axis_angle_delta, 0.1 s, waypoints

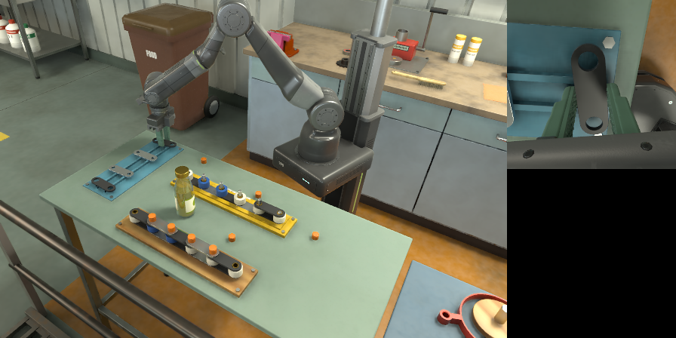R 475 -399 887, 0 0 -100, -89 -46 0, 30. Base. Camera 1015 736 1689, -52 -60 -61, -77 64 3

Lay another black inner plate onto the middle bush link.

position: 0.0 1.5 4.8; rotation: -0.74 -0.67 0.05 0.2; gripper: 0.0
base: 0.1 -0.1 0.0
